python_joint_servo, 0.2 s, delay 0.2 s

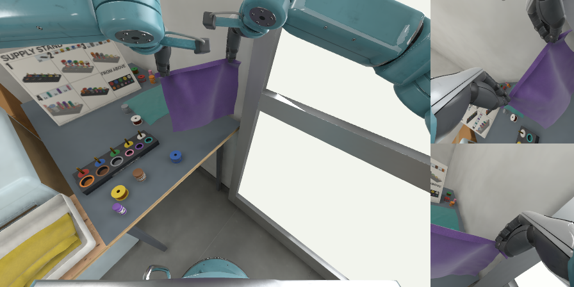R joints 103 22 -77 95 48 -81 74, 611 -40 328, 29 14 -95, 96 -2 29, 0, tips 14 43 122, 20 53 125, 5 52 123. L joints 118 30 -90 115 55 -99 89, 532 125 327, 29 14 -95, -93 -18 -31, 0, tips 11 -45 124, 21 -45 124, 5 -57 124. Torso joints 308. Base. Head 0 50. Camera 144 0 518, 64 0 -77, 0 -100 0
right.servo_j([1.804, 0.391, -1.342, 1.652, 0.831, -1.409, 1.295])
right.gripper.move(0.000)
right.move_thumb(0.014, 0.043, 0.122)
right.move_index(0.020, 0.053, 0.125)
right.move_middle(0.005, 0.052, 0.123)
left.servo_j([2.053, 0.532, -1.575, 2.004, 0.964, -1.728, 1.550])
left.gripper.move(0.000)
left.move_thumb(0.011, -0.045, 0.124)
left.move_index(0.021, -0.045, 0.124)
left.move_middle(0.005, -0.057, 0.124)
torso.move(0.308)
base.move(0.000, 0.000, 0.000)
head.move(0.002, 0.879)

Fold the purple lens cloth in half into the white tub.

right.servo_j([1.843, 0.457, -1.348, 1.901, 0.832, -1.688, 1.554])
right.move_thumb(0.018, 0.062, 0.113)
right.move_index(0.020, 0.039, 0.118)
right.move_middle(0.005, 0.048, 0.121)
left.servo_j([2.067, 0.578, -1.548, 2.108, 0.984, -1.624, 1.467])
left.move_thumb(0.019, -0.070, 0.111)
left.move_index(0.019, -0.030, 0.116)
left.move_middle(0.005, -0.052, 0.122)
head.move(0.000, 0.879)
